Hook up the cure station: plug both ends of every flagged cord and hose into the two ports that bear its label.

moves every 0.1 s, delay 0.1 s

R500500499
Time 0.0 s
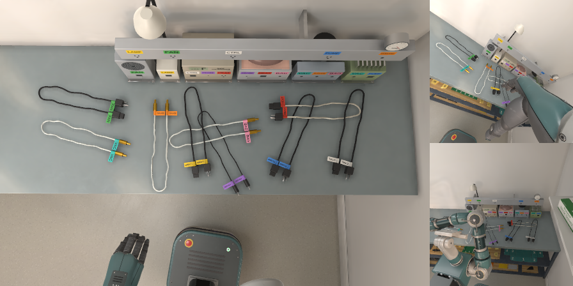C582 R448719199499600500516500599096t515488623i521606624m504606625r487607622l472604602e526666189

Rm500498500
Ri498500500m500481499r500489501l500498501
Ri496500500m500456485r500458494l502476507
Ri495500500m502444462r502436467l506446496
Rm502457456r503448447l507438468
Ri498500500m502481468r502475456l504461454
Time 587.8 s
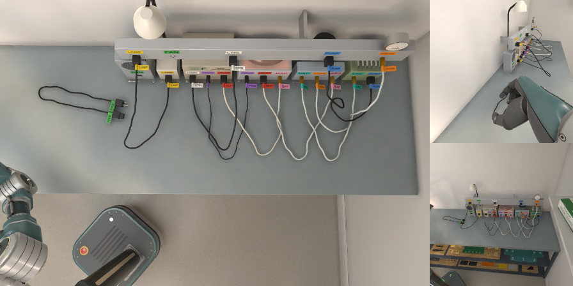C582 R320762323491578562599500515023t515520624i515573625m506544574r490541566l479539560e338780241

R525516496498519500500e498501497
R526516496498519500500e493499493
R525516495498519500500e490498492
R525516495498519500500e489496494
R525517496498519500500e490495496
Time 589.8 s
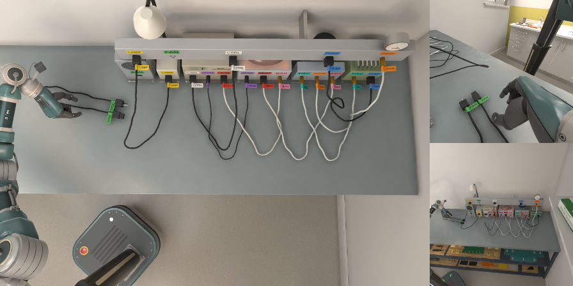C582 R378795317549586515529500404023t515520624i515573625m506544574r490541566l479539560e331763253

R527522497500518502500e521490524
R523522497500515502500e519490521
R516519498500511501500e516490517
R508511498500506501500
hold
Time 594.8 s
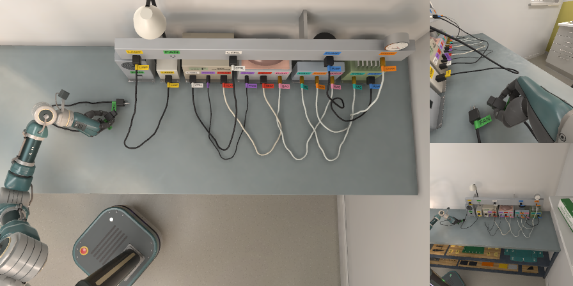C582 R402808311543579544571500430010t516529624i516564625m506545562r490542556l478542551e333782230

R501495499500494500500e506507495
R502491499500489500500e513514488
R504491498500485500500e517518484
R504492498500483500500e519518482
R503493499500482500500t502532486e522519482
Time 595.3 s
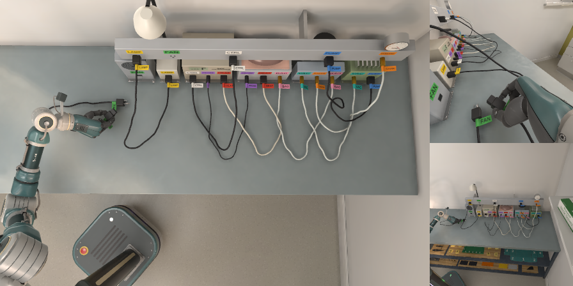C582 R403805311535579551583500444010t518529624i516564625m506545562r490543555l478542551e337787225

R503494500500482500500e526518483
R504496500501482500500e529518483
R504497499501482500500e532517483
R504497499500482500500e535516484
R504498500500481500500e538514485
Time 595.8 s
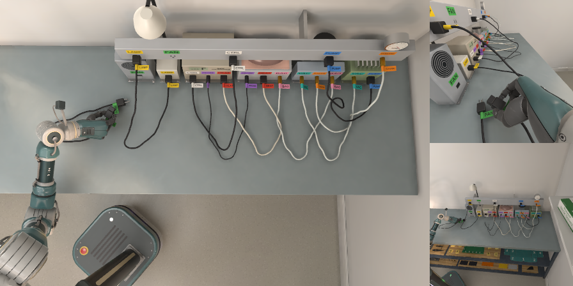C582 R404802312514579560597500477010t517529624i516564625m506545562r490543555l478542551e355799213

R504501500500481500500e541513485
R504501500500482500500e544511485
R504502500500482501500e547508485
R504504501500482501500e549504485
R506506502500482500500e552501486
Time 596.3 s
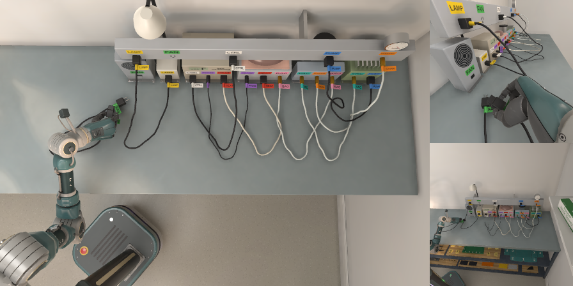C582 R405804313495579561600500508010t517529624i516564625m506545562r490543555l478542551e374803207

R509507505500483500500e555498491
R521506514499493500500e556493509
R533504524497504500500e544490528
R538503530496510500500e523490540
R537502532496513500500t502534486i506466484e508491543
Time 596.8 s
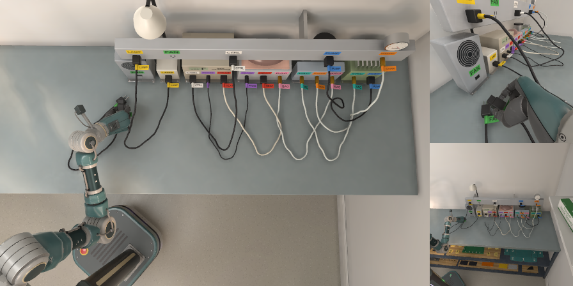C582 R416807321488581558598500520010t517529624i516564625m506545562r490543555l478542551e401801208

R531502535497512500500e502489545
R523504537498509500500e500487544
R513506534499505499500
R504505526
R500502514
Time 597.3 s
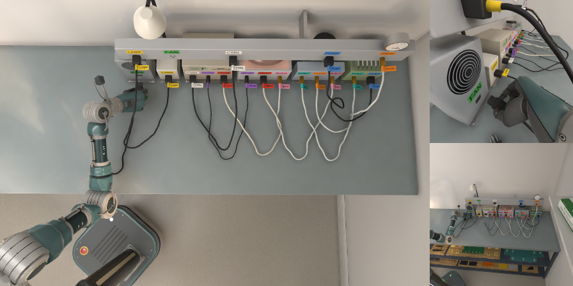C582 R429810340497583555600501504010t516529624i515564625m506545562r490543555l478542551e402795230

hold
hold
hold
hold
hold
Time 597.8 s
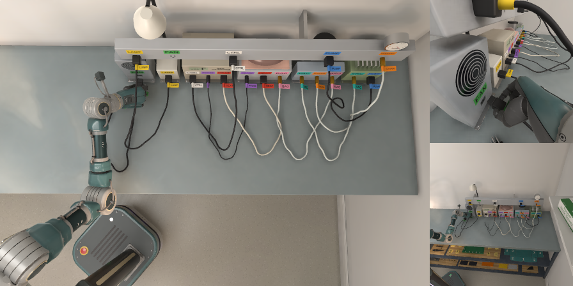C582 R429810342497583555600500504010t516529624i515564625m507545562r490543555l478542551e402794233

hold
hold
hold
hold
hold
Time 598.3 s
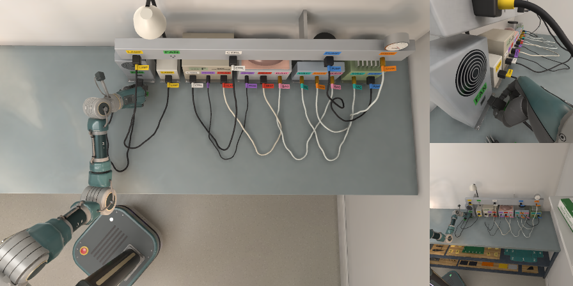C582 R429811342497583555600500504010t516529624i515564625m507545562r490543555l478542551e402794233

hold
hold
hold
hold
hold
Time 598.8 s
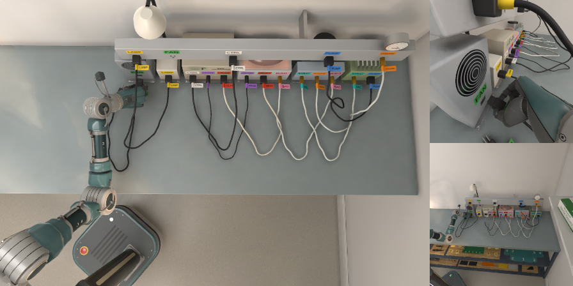C582 R429811342497583555600500504010t516529624i515564625m507545562r490543555l478542551e402794233

hold
hold
hold
hold
R499500501499497500500
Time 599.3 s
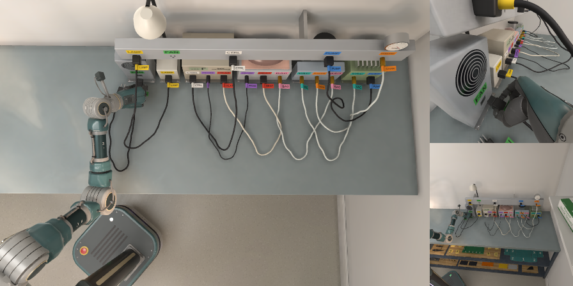C582 R429811342497583555600500504010t516529624i515564625m507545562r490543555l478542551e402794233

R498500502498494500500
R498500503498493499500
R499500502499494499500
R499500501500496500500
R500499500500498500500
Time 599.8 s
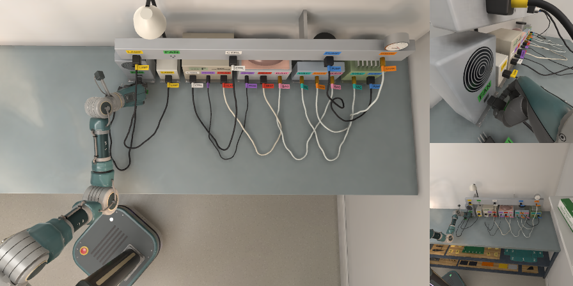C582 R428811344493585553599500514010t516529624i515564625m507545562r490543555l478542551e404793233

R500499499
hold
hold
hold
R500499500
R500499501
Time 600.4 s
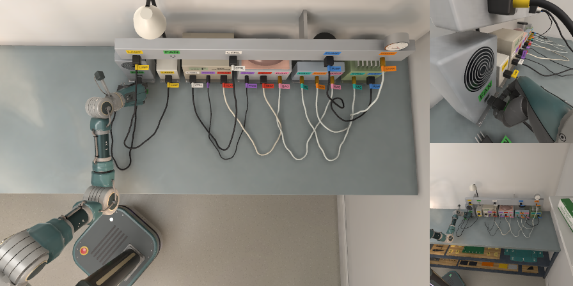C582 R428811344492585552599500515010t516529624i515564625m507545562r490543555l478542551e404793233

R500499502
R500499502
R500499502
R500499501499500500500
R500498501
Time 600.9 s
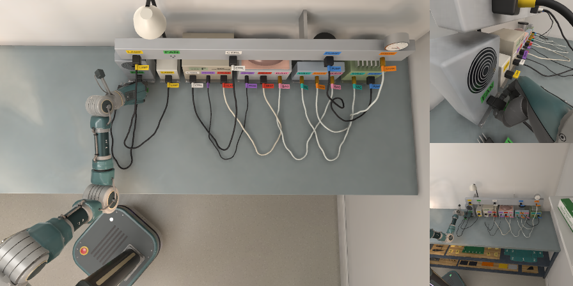C582 R428811345493585552599500515010t516529624i515564625m507545562r490543555l478542551e404793234

R500498502
hold
Rt505534485
hold
hold
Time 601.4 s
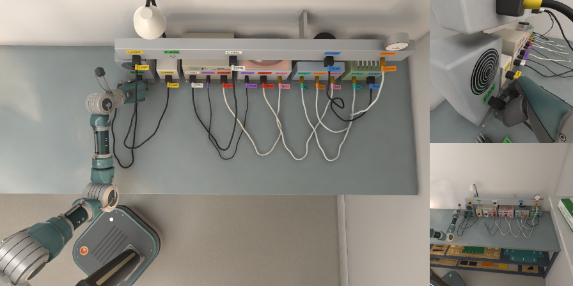C582 R428811346493585552599500515010t516529624i515564625m507545562r490543555l478542551e404792236

hold
R500498501497498500500
R500497503495496500500
R499497505496496500500
R498498507497497500500
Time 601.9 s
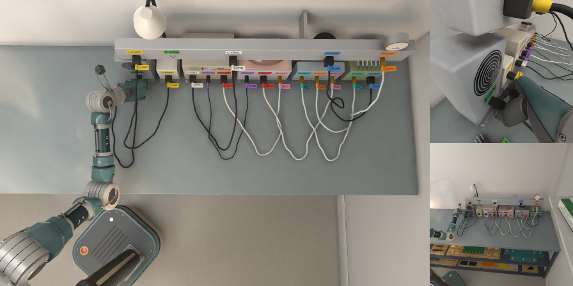C582 R428811347491588547598500518010t516529624i515564625m507545562r490543555l478542551e405791238

R496499509
R495499509
hold
R496500505
hold
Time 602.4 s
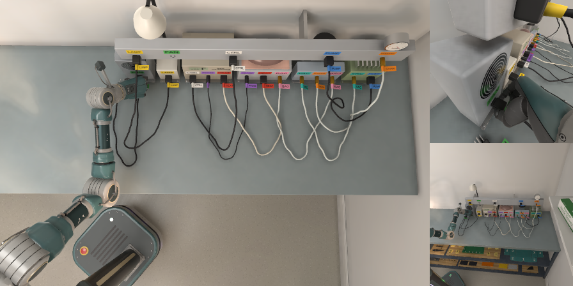C582 R428810349491589545598501519010t514530624i515565625m507545562r490543555l478542551e405789241

hold
hold
R499500501t508533486i507466485
R501500498t506525491i505474490
R500500498t501509498i501491498
Rt498500500i499501500
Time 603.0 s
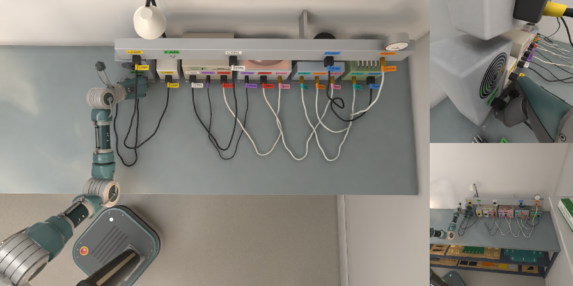C582 R428810349490589545598501520010t515530624i516565625m507545562r490543555l478542551e405789240

Rt498499500i497501500
Rt499499500i499501500
Rt500498500i500501500
Rt501493499i501504499m500500502r500499502l500499501
Rt501492500i501508499m500499506r500497503l501497503
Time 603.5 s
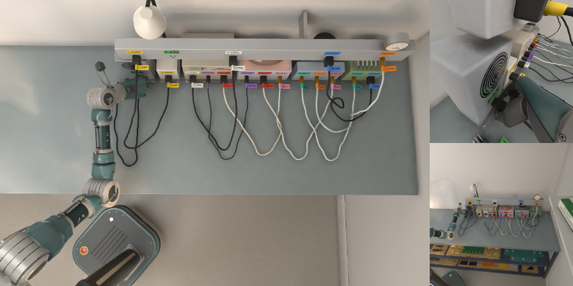C582 R428811349490589545598501520014t513527624i514568626m507545562r490543555l478542551e405790240

Rr500499505l501497506
Rt501497501i500503500m500500506r500499504l501499504
R500499498500500498500i500499500m500500506r500500507l500500502
R499499498501501492500m500500505l500500502
R498500498501501486500m500499504e503500498
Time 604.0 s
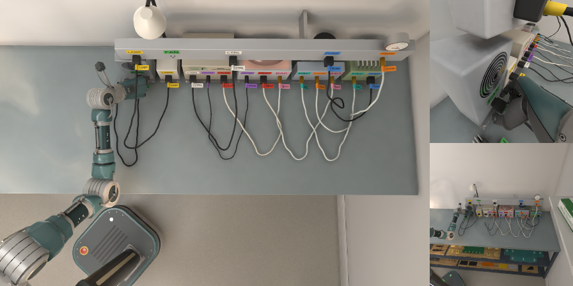C582 R428811349491589545598500520025t515520624i515575625m507544570r490541562l478540556e405790240

R497500498501501483500r500500502
R497500498501501482500l501500502
R496500497501501482500
R497500497501501481500
R497501493501501481500l500500501
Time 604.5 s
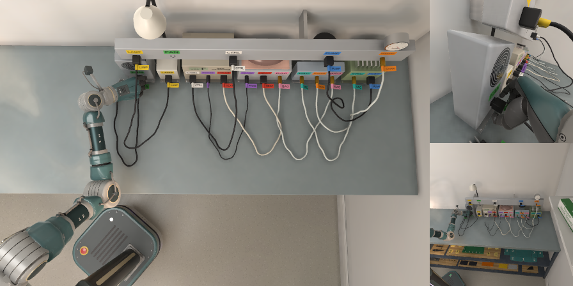C582 R428811348518587547594470518024t515520625i515574625m507543574r490540566l479539558e406791238

R497501489501502482500t500503500i500499501
R497501485501502484500t500506500i500496501
R498501485501501486500i500496500
R499501490500501491500t500505500i500493500
R500500496t500504499i500494499
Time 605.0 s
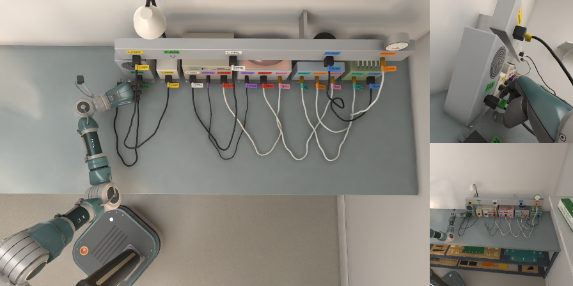C582 R427811343546575547580442515018t515524625i515571626m507543574r490540566l478539559e406792234

Rt501513496i501485496m500500498r500500498l501500498
Rt500501499i500497499m500501500r500500499l501500500
Rt500505499i500494499m500500499r500500499l500500499
Rt500508498i501492498m500500497r500500497l500501498
Rt502517495i503484494l500500497
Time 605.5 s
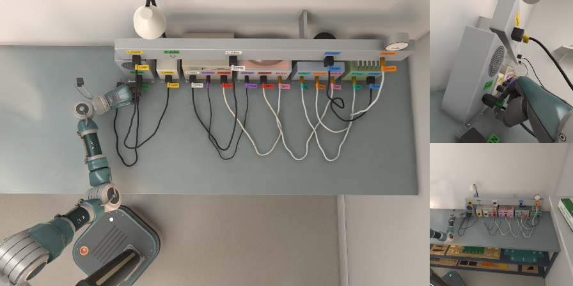C582 R427811342548574547578440515005t515532623i516561624m507543573r490540565l479539558e406792234

Rt501512497i502489496m500500497r500500497l501501498
Rt502517494i503484494m500500497r500500497l501501498
Rt501515494i502486494m500500497l501501498
R499499502t501510497i501491497m500500497r500500497l500500498
R499501506t500507498m500500497r500501498l500500498
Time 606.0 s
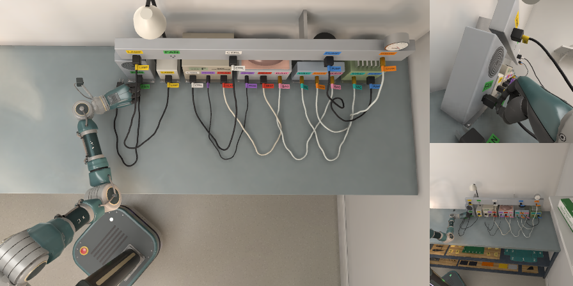C582 R427811342548574547578440514000t516541621i518552622m507543568r490540561l479541555e406792234

R498502508t501508497i501492497m500501498
R497502511t500503499i500497499
R497503513t500497501i499503501m500500501r500501501l500500501
R497503515m500500503r500500502l500500502
R496504517t500497501i499504502l500499503
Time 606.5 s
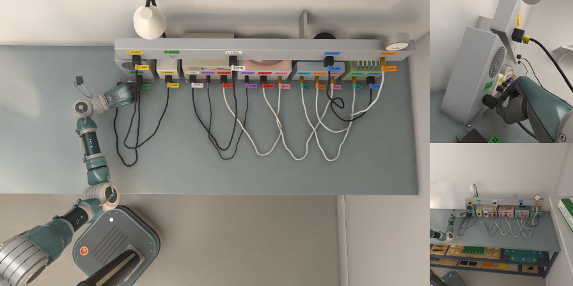C582 R427811342549574545579440514000t515540622i517552622m507544566r490541559l479541553e404792237

R496504518m500500503r500500502
R496505516
R496507514t500501500i500500501r500500501
R497507514t500502499i500498500
R497507513t501503499i501496499m499500500
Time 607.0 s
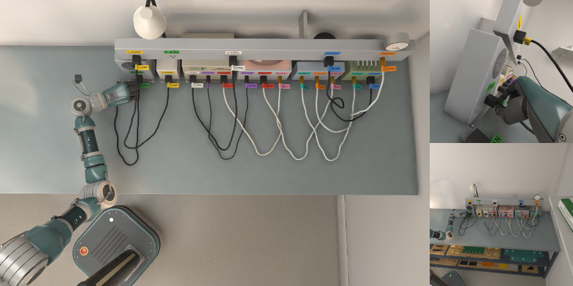C582 R426811344550574545578439513000t515538622i516556623m507544570r490541562l478540556e403791239

R501504508t501504499i501495499m500500499r500500499e508499499
R506500503t501504499i501494498m500500499l501500499
R506500500t500504499i501493498
R503500498t500504498i501494498m500500499r500500499l500501499
Rt500505498i501494498
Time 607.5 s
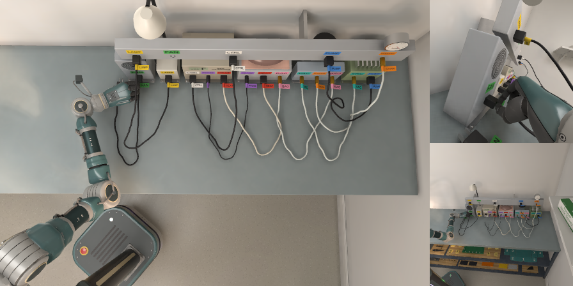C582 R427811344549574546578440514000t516541622i517553622m507544569r490541561l479540555e406791237

R500501499t500506498i501493498m500500498r499501499l500501499
R500501499t500508497i501492497
Rt501509497i502491497r500501499
Ri502491496r500500499
Rt500504498i501497498m500500501r500499501l501499501
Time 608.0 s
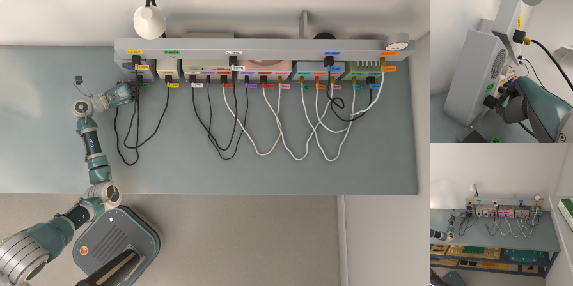C582 R427810344548574547578440515000t516541622i517552623m507544567r490542560l478541554e406792236

Rt499494501i499507501m499501503r500500502l501498503
Rt498487503i497513503m499500504r500501504l500500503
Rt498486503i497513503m500500504r500500504l500500503
Rt499488502i498512502r500500502l500500503
Rt500495501m500500502r500500502
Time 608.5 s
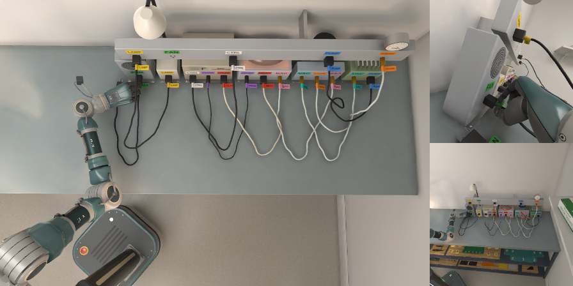C582 R427811343548574546579440515007t515531624i515562625m506544571r490542563l479540557e406792236

Rt500499500i500502500m500500502r500499501
R499497497t500499500i500501500
R495490490502499503500t500494500i500506500r500499501
R491482483503497506500m500499501
R490480478505496510500
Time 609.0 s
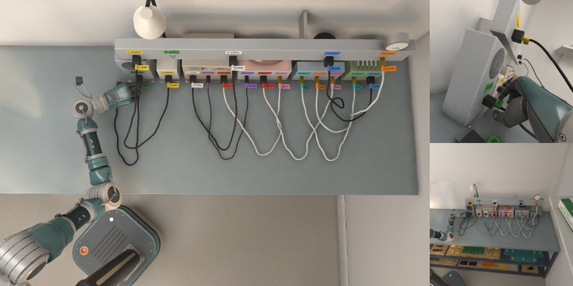C582 R426809342547575547579441514016t515525624i515569625m507544573r490541565l479539559e407792234

R491483477507496513500
R489490481507500515500
R486496488506505516500
R483500494505508516500e479505504
R482502496505510515500e477503507
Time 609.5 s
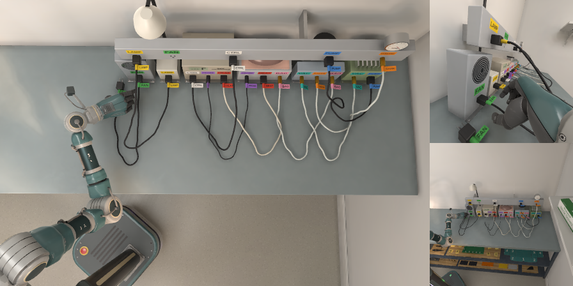C582 R419803333527578557591461510023t515520625i515574625m507543574r490540566l479539559e405797224

R481501496505511515500
R481501495505511515500
R482502495506511514500
R483505496506511512500
R486506496506509510500
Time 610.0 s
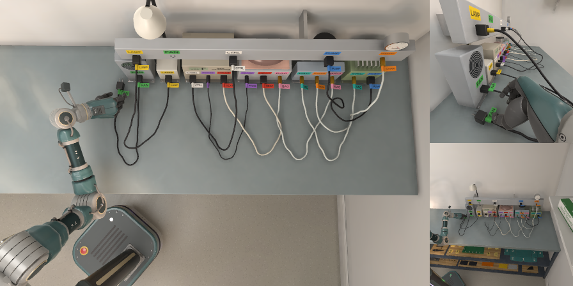C582 R408804331516578561599490487023t515520625i515574625m507543574r490540566l479539559e388799228

R490506496505507508500
R495503497
hold
R500499499500500500500
hold
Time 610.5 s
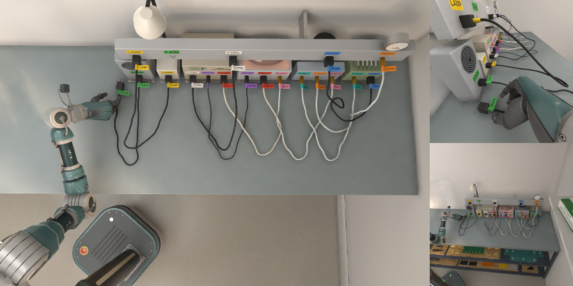C582 R404806330515576564598500478023t515520625i515574625m507543574r490540566l479539559e384799227

R501500500
R502505508
R505511517499500500500
R506517524499500499500
R507521526e504491521
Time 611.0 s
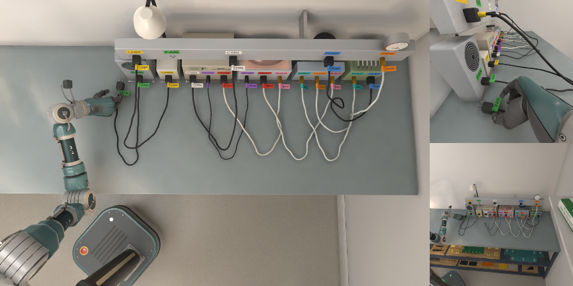C582 R406810336515576563597499478023t515520625i515574625m507543574r490540566l479539559e384798230

R505520518500500499500e504493516
R503517508e502497508
R500510502500500500500
R500503500
hold
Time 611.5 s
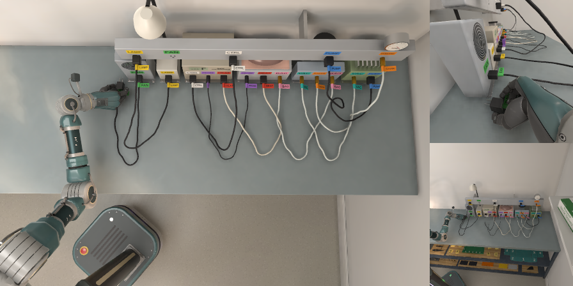C582 R407819343516577562597498477023t515520625i515574625m507543574r490540566l479539559e384796236

hold
Rt500505500i500498500
R500499498t500507500i500495500
Rt500507500
Rt500506500i500495500
Rt500505500i500495500
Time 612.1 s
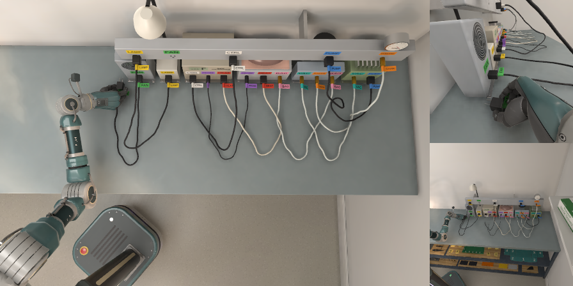C582 R407819343516577562597498478015t515527625i515570625m507543574r490540566l479539559e384796236

Rt500505500i500495500
Rt500500499i500499500
Rt501513496i502488497m500500499r500500499l500500499
Rt502525490i504475491m500500497r500500497l500500497
Rt504534485i506467485l501500497
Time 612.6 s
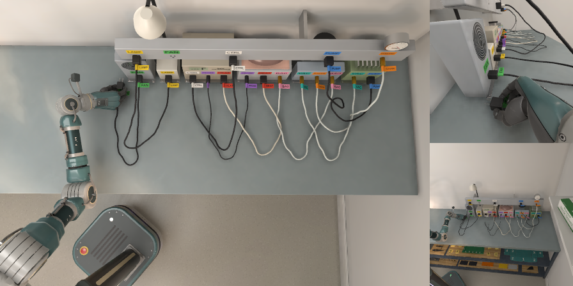C582 R407819343516577562597498478010t515530624i516567625m507543574r490540565l479539559e384796236

R500497499m500500497r500500497
R500490498i506467485m500500497r500500497l501501498
R500481497m500500497l500500498
R500470493500499501500m500500497r500500497l500500498
R500463487500498501500m500500497r500500497l500500498
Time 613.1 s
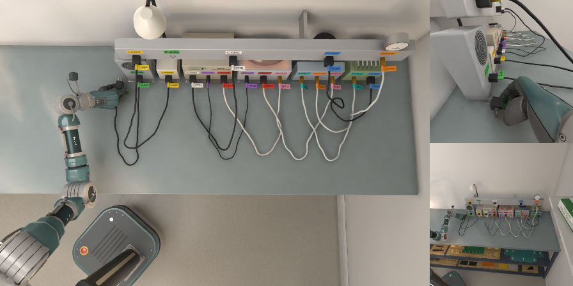C582 R407814342516577562597498478008t515532624i515566625m507543569r490540561l479540555e384795236

R499463479501497501500
R498467473501496501500m500500497r500501498l500501498e508505487
R498474475500496501500
R499481481500497500500
R500491489500498500500m500501498r499501498l500501499
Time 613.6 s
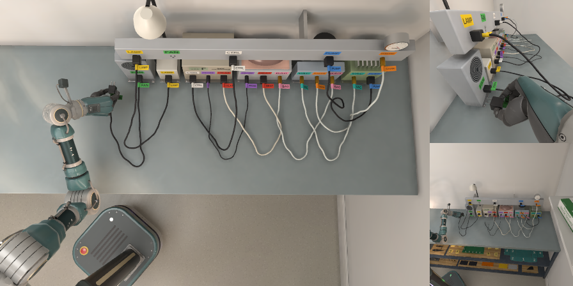C582 R406797332510577564599500484008t515532624i515566625m507543565r490541558l478541552e387798231

R500497496
hold
Rt503532486m500501499r500502499
R500497497
R503485492500499500500
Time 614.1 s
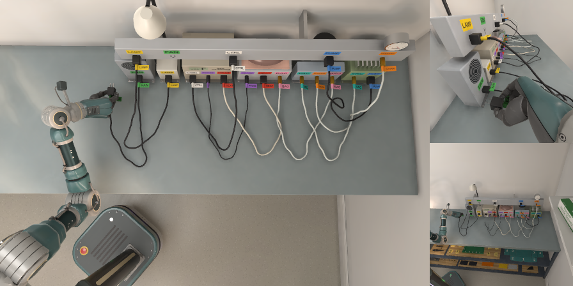C582 R406795330509577564599500485009t515531624i515566625m507545563r490543556l478542551e387798230

R506471486500498500500
R508460481500498500500e510497505
R509455478500497500500e510496509
R512453478500497500500e495496512
R516455480500497500500e478495516
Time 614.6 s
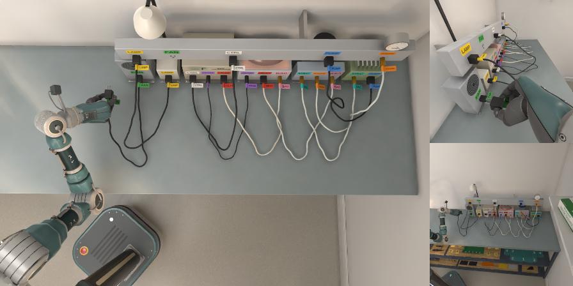C582 R410778322506577564599500490009t515531624i515566625m507545562r490543556l478542551e390797231

R526461484500498499500e473493519
R537467487500499499500e479490523
R544472490500499500500e498487524
R546476493
R548482497
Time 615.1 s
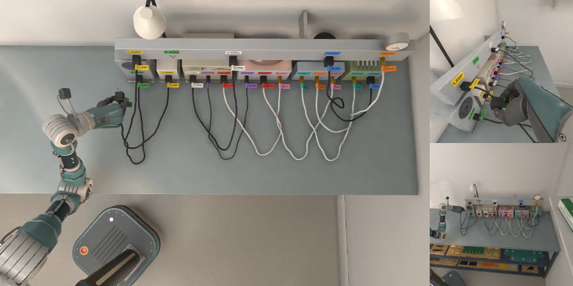C582 R427759316504577564600501493009t515531624i515566625m507545562r490543556l478542551e382793242

R549489502500500499500
R550496507
R550501511e525490508
R547506517500500499500e524491506
R542509523500500498500e520490507
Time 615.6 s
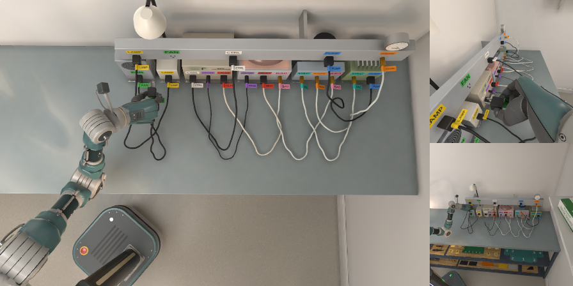C582 R454756320504577564600500494009t515531624i515566625m507545562r490543556l478542551e394786250

R530513532499500497500e515490509
R519514539e511489510
R508512537500501498500
R502508528
R498504515
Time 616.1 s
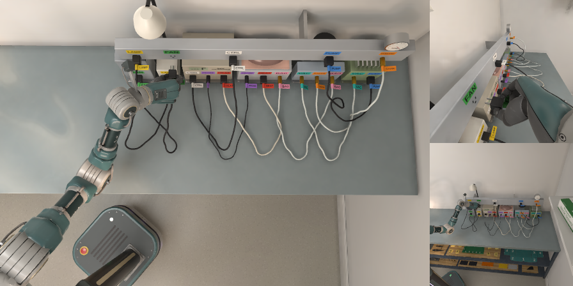C582 R467763337506578563600497494009t515531624i515566625m507545562r490543556l478542551e401781255

hold
R499499499
R500499499
hold
hold
hold
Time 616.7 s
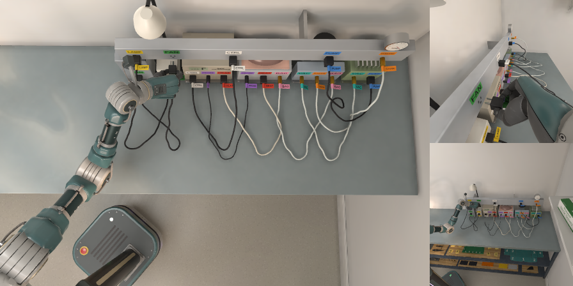C582 R466763340507577563600497493009t515531624i515566625m507545562r490543556l478542551e401779256

hold
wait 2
R499500503
R499500508500500501500
R500500507
R500499503
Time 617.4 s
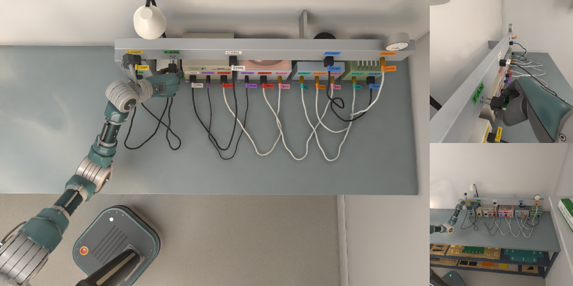C582 R466764343506577563600498493009t515531624i515566625m507545562r490543556l478542551e401778257

R500499501
R500498501
R500499501
R500499501
hold
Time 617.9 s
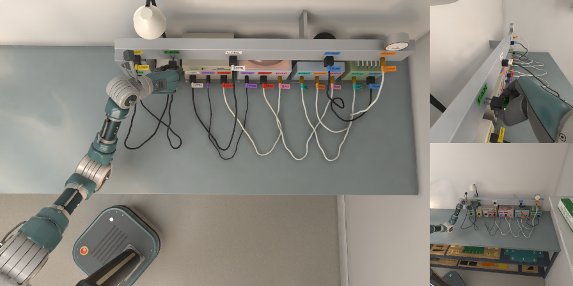C582 R466764344506577563600498493009t515531624i515566625m507545562r490543556l478542551e402777258

hold
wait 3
R499499499
hold
R499500499
hold
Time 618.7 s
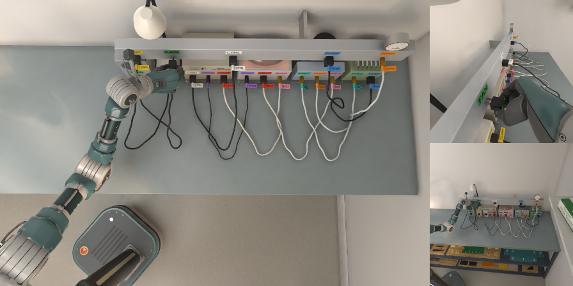C582 R466764344506577563600498493009t515532624i515566625m507545562r490543556l478542551e402777258

R499499499
hold
hold
R499499501498499500500
R499498502497499500500
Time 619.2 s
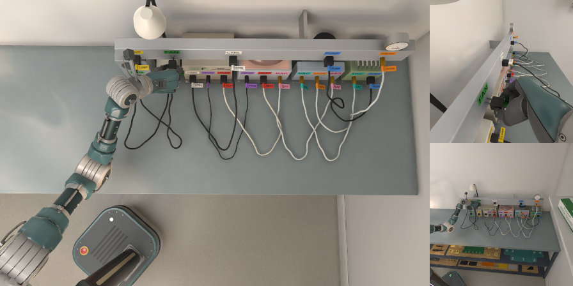C582 R466764344506577563600498493009t515532624i515566625m507545562r490543556l478542551e401777258

R498498505498499500500
R496499507499499500500t502531486l500500499
R496499507
R495499507
R496500506
